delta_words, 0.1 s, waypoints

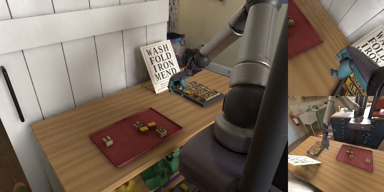R 152 552 999, 0 100 2, -86 -1 50, 25, tips 15 19 124, 15 75 125, 6 44 74, -10 41 66, -22 39 58. Base. Camera 636, -2 49 87, 100 3 0

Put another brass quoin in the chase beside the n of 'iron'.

R left 40 up 2 near 45 ccw 10 close 1t500501500m500500500r500500500l500501500 B500500500
